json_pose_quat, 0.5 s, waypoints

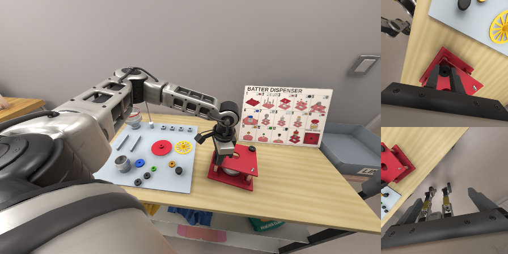R 365 -173 329, 0 0 -100, 0 -100 0, 110. L 417 164 120, 1 0 -100, 74 68 1, 25. Base. Head 39 39. Camera 106 53 532, 61 49 -63, 63 -78 0
{"right": {"position": [0.365, -0.173, 0.329], "rotation": [0.001, -1.000, 0.000, 0.000], "gripper": 0.110}, "left": {"position": [0.417, 0.164, 0.120], "rotation": [0.003, 0.401, 0.916, 0.002], "gripper": 0.025}, "base": [0.000, 0.000, 0.000], "head": [0.678, 0.682]}

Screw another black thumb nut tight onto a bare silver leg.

{"right": {"position": [0.365, -0.172, 0.330]}, "left": {"position": [0.417, 0.164, 0.118], "rotation": [0.003, 0.451, 0.892, 0.002], "gripper": 0.040}}
